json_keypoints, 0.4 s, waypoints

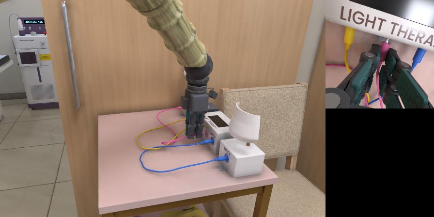R 875 45 848, -1 0 -100, -10 -99 1, 11. Base. Camera 526 -626 1253, 30 87 -39, 94 -33 1
{"arm": {"points": [875.8, 45.3, 967.5, 876.6, 59.9, 847.4, 873.5, 29.5, 847.6]}, "base": [0.0, 0.0, 0.000]}

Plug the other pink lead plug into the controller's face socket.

{"arm": {"points": [893.6, 43.5, 967.4, 894.2, 53.0, 847.4, 892.2, 32.9, 847.5]}}
